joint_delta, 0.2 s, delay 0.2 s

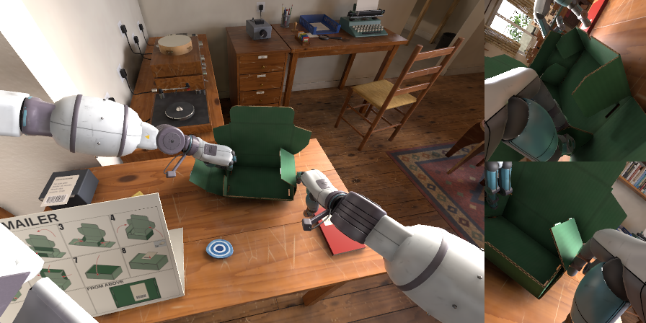R joints 71 40 -77 120 16 -53 53, 615 45 840, 22 17 -96, 78 56 28, 61, tips 21 2 153, 22 112 154, 8 54 93. L joints 101 78 -113 114 -77 7 117, 612 329 828, 45 -3 -89, -34 92 -21, 0, tips 21 -47 152, 26 -63 155, 9 -56 78. Torso joints 478. Base. Head 29 48. Camera 184 37 1438, 58 32 -75, 48 -88 0

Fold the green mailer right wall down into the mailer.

R402434537532266378619501t500501500i500502500m500500501 L487495510493523503479500t510475490i504527488m500500500 B500500500 E499499
